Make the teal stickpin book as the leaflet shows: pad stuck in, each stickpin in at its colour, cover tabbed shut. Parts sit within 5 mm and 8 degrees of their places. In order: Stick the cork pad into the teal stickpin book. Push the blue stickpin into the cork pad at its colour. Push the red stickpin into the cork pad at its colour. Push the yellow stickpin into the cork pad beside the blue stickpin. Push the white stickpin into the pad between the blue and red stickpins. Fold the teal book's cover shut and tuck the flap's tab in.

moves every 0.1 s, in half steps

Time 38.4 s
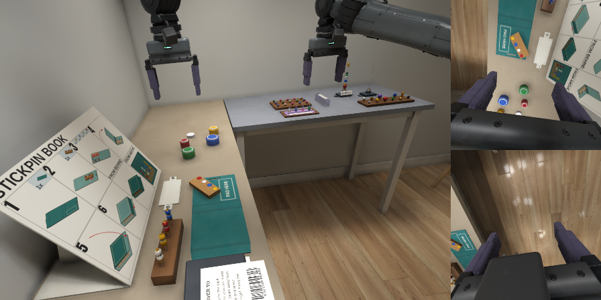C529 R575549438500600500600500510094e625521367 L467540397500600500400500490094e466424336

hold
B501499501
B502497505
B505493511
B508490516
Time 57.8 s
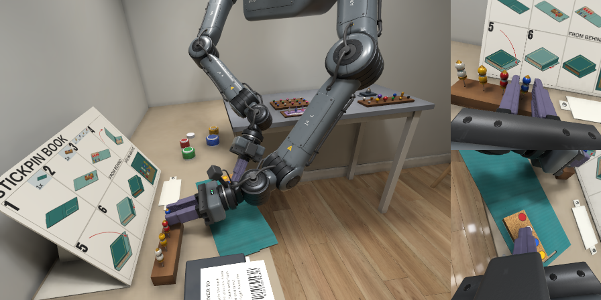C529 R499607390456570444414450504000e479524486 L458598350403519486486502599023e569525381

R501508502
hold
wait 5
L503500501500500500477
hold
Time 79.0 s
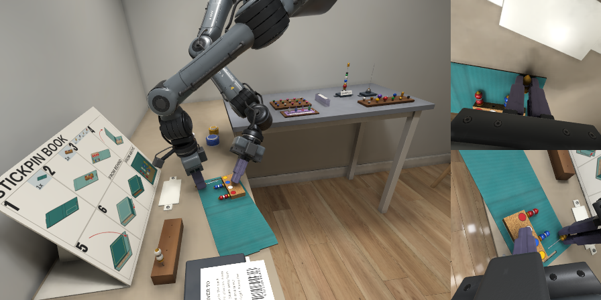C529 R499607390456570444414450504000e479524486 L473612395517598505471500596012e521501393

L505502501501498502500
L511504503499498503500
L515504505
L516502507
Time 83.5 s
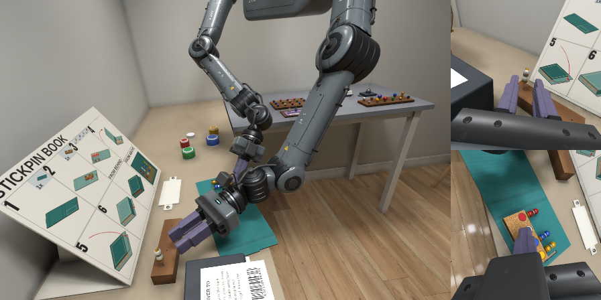C529 R499607390456570444414450504000e479524486 L467596328419518444443500582026e562521378

L494508497
L499504498
hold
hold
L500500500500500500496
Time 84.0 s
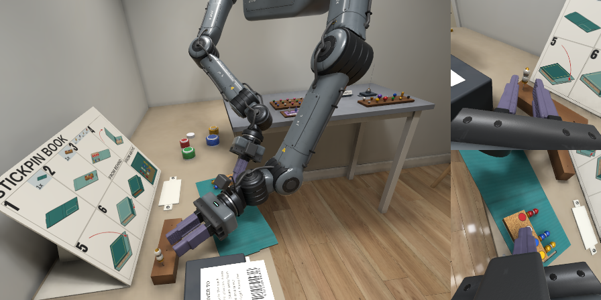C529 R499607390456570444414450504000e479524486 L466597327419518444443500582026e561522380

L488502491502500499500
L476504482503500498500
L474506483
L479506487
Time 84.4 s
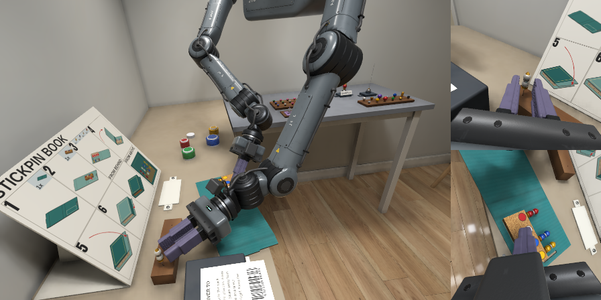C529 R499607390456570444414450504000e479524486 L461597324419519444443500582022e556524384

L486504492
L495504496
hold
hold
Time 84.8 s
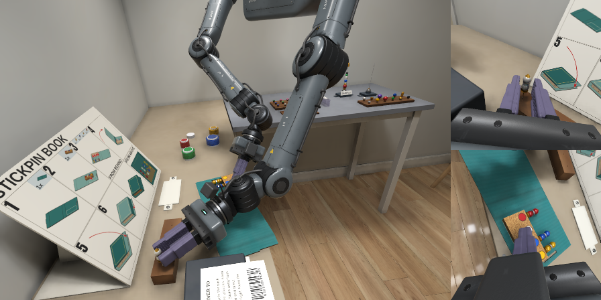C529 R499607390456570444414450504000e479524486 L459598323419519444443499582022e553526388

hold
L500500500502500499478
hold
hold
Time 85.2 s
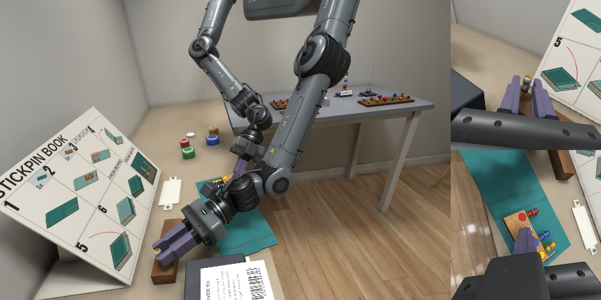C529 R499607390456570444414450504000e479524486 L459598323419520444443499582016e553525387

hold
hold
hold
L501494502
L500480500
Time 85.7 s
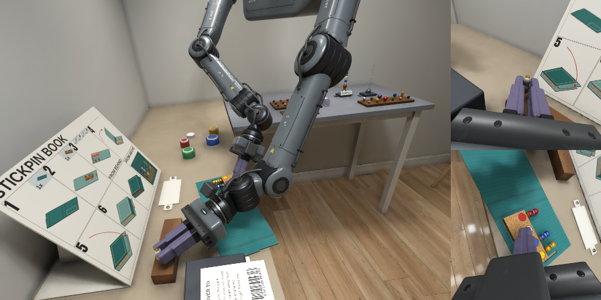C529 R499607390456570444414450504000e479524486 L459598323419520444443499582012e554524386

L501462497
L499448498
L501452506501502495500
L503472521507504484500
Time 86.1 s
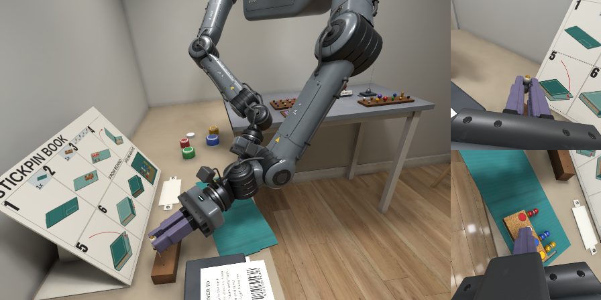C529 R499607390456570444414450504000e479524486 L459588323420521444443500582012e561514372

L508500546515506466500
L511526576525510447500
L516538592531512437500e507432459
L519540595531512434500
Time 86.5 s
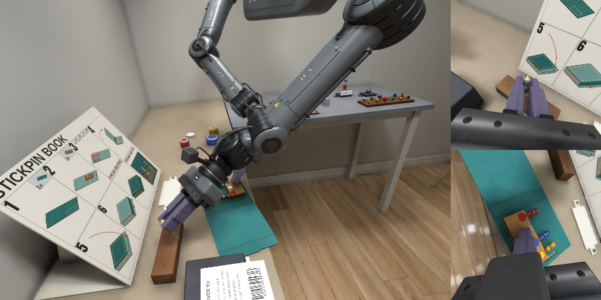C529 R499607390456570444414450504000e479524486 L462592338430557456449505586012e567500361

L520538592531512434500e452458493
L522540600534512430500e412460511
L528538602534512426500e386474535
L531534602534510423500e374494562
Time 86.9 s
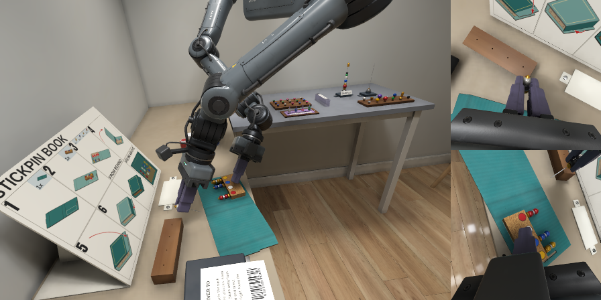C529 R499607390456570444414450504000e479524486 L466600359466592480461506592012e551492363

L533534606535510425500e362508593
L529530592531508437500e372516610
L528526574522506450500e391524620
L525530548513504470500e434526595
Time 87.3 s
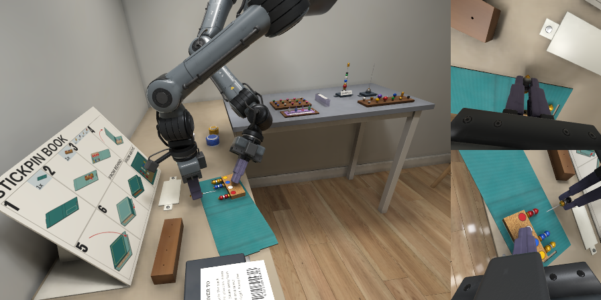C529 R499607390456570444414450504000e479524486 L472606376508600501469501595012e524495384

L520534528505500488500e476526551
L519526510e499518510
L515512505502500499500
hold
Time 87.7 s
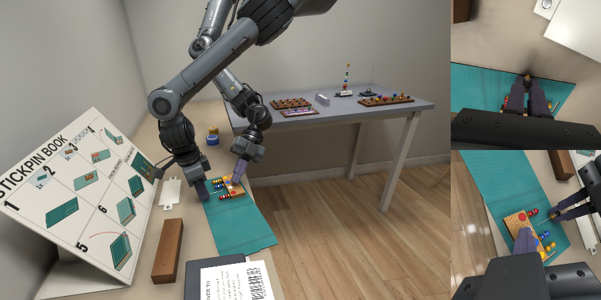C529 R499607390456570444414450504000e479524486 L476612381517598505470500595012e522499390

hold
hold
L501500502
hold
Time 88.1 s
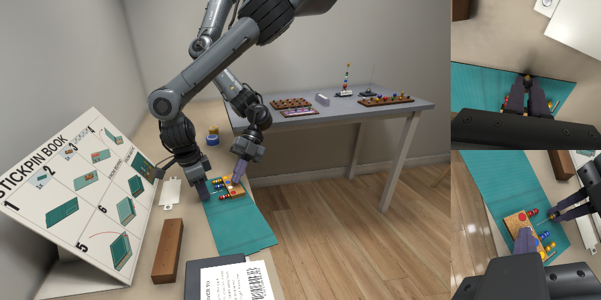C529 R499607390456570444414450504000e479524486 L477611382517598506470500595012e522499389

hold
L505504501498500501500
L511506503
L515506505
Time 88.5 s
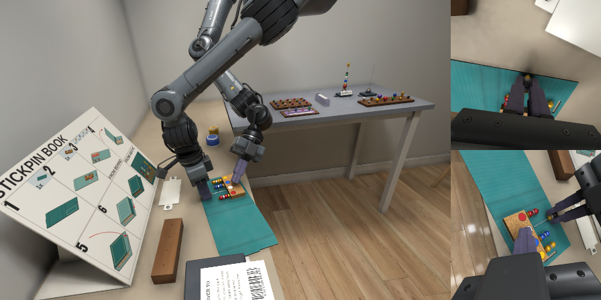C529 R499607390456570444414450504000e479524486 L478612382517598505470500595012e524499388

L516502504
L523502508
L526502508
L528502509
